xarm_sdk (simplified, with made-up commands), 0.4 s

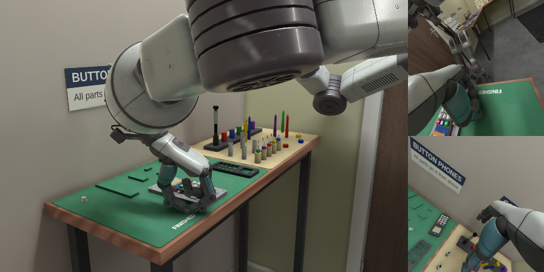R 711 -82 1058, 0 0 -100, 100 0 0, 119, tips 21 -14 152, 30 130 154, 6 130 155. L 616 328 804, 0 0 -100, 93 38 0, 0, tips 24 -44 133, 27 -71 136, 9 -54 86. Camera 254 901 1146, 47 -84 -25, -87 -49 -1
right.set_servo_cartesian([711.1, -81.9, 1058.4, -180.0, 0.0, 90.0])
right.set_gripper_position(850)
right.move_thumb(21.3, -13.5, 151.9)
right.move_index(30.0, 129.6, 153.6)
right.move_middle(5.7, 130.3, 154.5)
left.set_servo_cartesian([615.6, 328.5, 803.7, -179.8, -0.2, 112.2])
left.set_gripper_position(0)
left.move_thumb(23.9, -44.1, 133.4)
left.move_index(27.4, -71.2, 135.8)
left.move_middle(8.8, -54.4, 85.8)

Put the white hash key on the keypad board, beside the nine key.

right.set_servo_cartesian([711.2, -81.8, 1058.4, -180.0, 0.0, 90.0])
left.set_servo_cartesian([615.6, 328.5, 807.7, -179.8, -0.2, 112.1])
left.move_thumb(24.6, -48.7, 131.4)
left.move_index(28.3, -65.4, 133.0)
left.move_middle(8.8, -54.4, 80.6)
